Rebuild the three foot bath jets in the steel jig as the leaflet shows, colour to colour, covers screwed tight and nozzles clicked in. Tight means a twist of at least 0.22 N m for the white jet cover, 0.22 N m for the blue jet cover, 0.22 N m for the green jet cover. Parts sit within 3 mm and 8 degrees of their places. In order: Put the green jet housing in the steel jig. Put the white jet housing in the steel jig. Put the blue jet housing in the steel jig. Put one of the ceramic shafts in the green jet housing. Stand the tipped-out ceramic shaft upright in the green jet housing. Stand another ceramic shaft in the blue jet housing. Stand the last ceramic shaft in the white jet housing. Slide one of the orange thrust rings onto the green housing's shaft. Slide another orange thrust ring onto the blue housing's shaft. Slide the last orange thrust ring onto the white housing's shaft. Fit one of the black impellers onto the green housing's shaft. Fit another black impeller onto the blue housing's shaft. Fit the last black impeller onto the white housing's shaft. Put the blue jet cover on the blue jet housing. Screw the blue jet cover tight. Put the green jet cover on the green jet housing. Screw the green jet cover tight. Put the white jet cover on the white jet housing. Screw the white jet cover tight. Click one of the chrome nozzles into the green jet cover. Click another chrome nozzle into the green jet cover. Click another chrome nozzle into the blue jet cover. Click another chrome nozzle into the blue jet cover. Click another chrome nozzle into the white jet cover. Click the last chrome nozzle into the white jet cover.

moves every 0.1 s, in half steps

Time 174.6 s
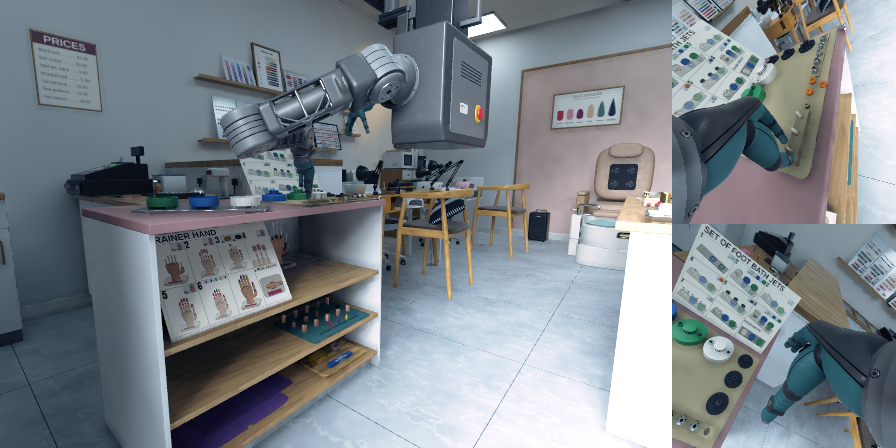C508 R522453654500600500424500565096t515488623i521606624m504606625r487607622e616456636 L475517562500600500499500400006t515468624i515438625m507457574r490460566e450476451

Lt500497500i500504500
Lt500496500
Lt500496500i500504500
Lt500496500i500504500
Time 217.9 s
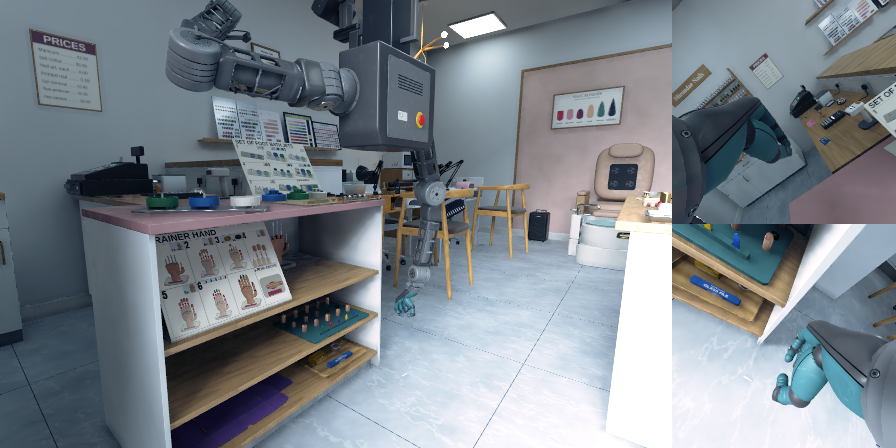C508 R577660617516597480439526575011t517528606i518566607m506543574r490540566e594518603 L391419548463588531561548436000t515458624i517446625m506456568r490459561e424440443

hold
hold
R500502500 L500502500
R500510500e500510500 L500510500e500510500
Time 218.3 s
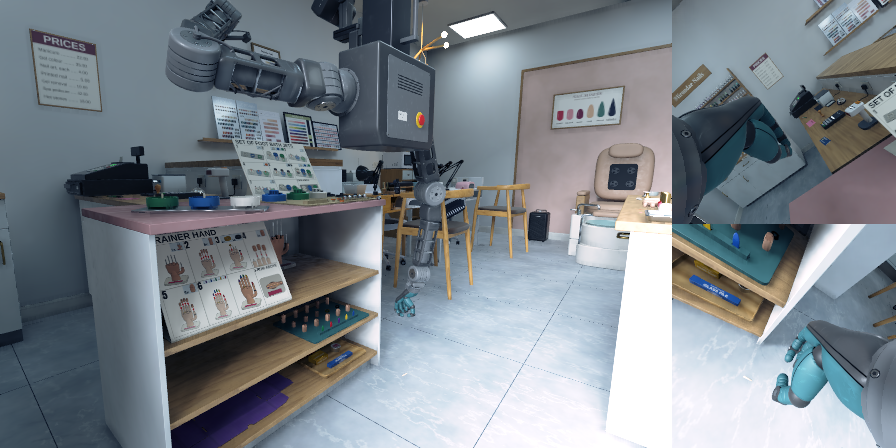C508 R577660618516597480439526575011t517528606i518566607m506543574r490540566e594518603 L390419548463588531561548436000t515458624i517446625m506456568r490459561e424440443

R500522500e504522501 L500522500e499524502
R502534501e504534501 L500532500e499536502
R502544501e492542500 L500542500e501540498
R500552500e472550496 L500550500e504542493
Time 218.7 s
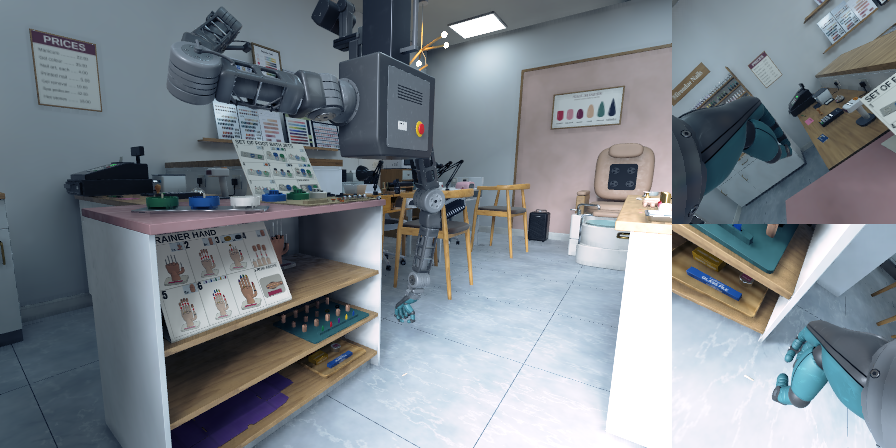C508 R577668618516597480439526575011t517528606i518566607m506543574r490540566e593525603 L390427548464588531561548436000t515458624i517446625m506456568r490459561e425447442

R498554499e464552495 L500552500e507542492
R498546499e484546497 L500546500e503542497
R499542502e496542499 L500542500e500542500
R506540502e500542500 L500542500e500542500
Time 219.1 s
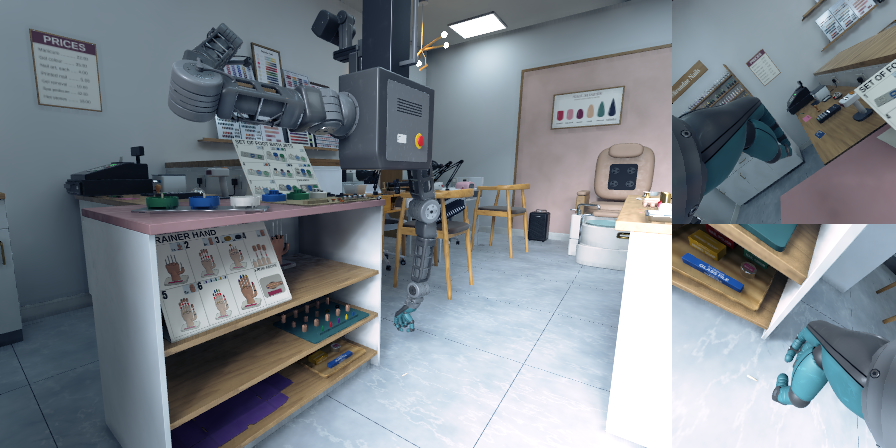C508 R577677618516597480439526575011t517528606i518566607m506543574r490540566e589536602 L390437548463588531561548436000t515458624i517446625m506456568r490459561e425456441

R502538501e506540502 L500538500e500540500
R500540500e500540500 L500538500e500540500
R500542500e492542498 L500542500e501540498
R498540499e500540500 L500540500e500540500
